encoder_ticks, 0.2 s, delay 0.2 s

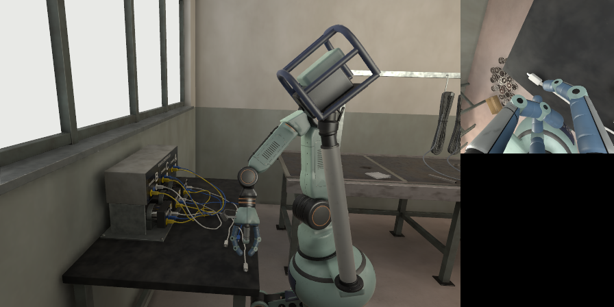R joints -23 -18 141 28 39 88, 237 192 49, -1 41 -91, 4 -91 -41, 28, tips 0 28 102, 17 10 146, -16 10 146. Torso joints 45. Base. Camera 253 1047 599, 5 -97 -24, -100 -6 3
1791,1847,3650,2369,2492,3051,28,0,28,102,17,10,146,-16,10,146,45,0,0,2048

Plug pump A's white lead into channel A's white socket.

1756,1898,3659,2405,2432,3029,29,0,28,102,17,10,146,-17,10,146,45,0,0,2048
